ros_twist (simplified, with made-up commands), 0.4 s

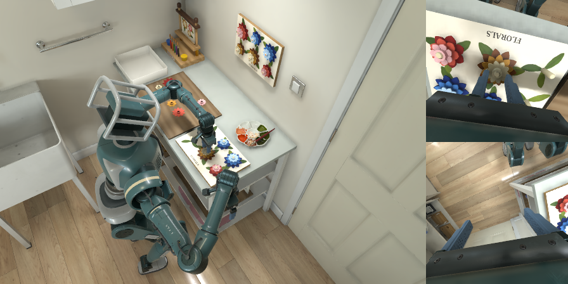R 331 -338 182, 0 1 -100, -1 100 1, 110. L 402 45 73, 0 -1 -100, -17 99 -1, 34. Base. Camera 35 -843 1335, 26 57 -78, 92 -39 2

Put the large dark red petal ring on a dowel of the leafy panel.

right_twist: {linear: {x: 0.000, y: 0.000, z: 0.000}, angular: {x: 0.00, y: 0.00, z: 0.00}}
right_gripper: {position: 0.110}
left_twist: {linear: {x: -0.001, y: 0.136, z: 0.067}, angular: {x: 0.00, y: 0.00, z: 0.00}}
left_gripper: {position: 0.034}
cmd_vel: {linear: {x: 0.000, y: 0.000}, angular: {z: 0.000}}
